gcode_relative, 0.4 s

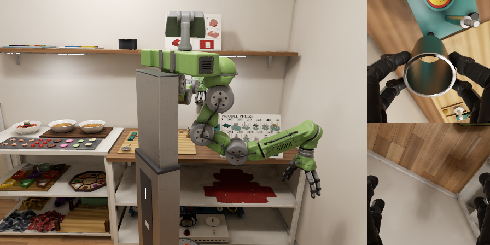R 379 -422 926, 0 0 -100, 0 100 0, 126, tips 18 -74 147, 18 74 147, -18 74 147, -18 -74 147. L 542 592 1072, -1 0 -100, -82 -57 1, 47, tips 19 32 146, 18 -31 146, -18 -31 146, -18 33 146. Base. Camera -572 -1002 1522, 49 82 -30, 86 -51 1

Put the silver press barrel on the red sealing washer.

T2 G91 G1 X46.7 Y-63.4 Z15.4 A0.2 B0.3 C1.3 S32.5
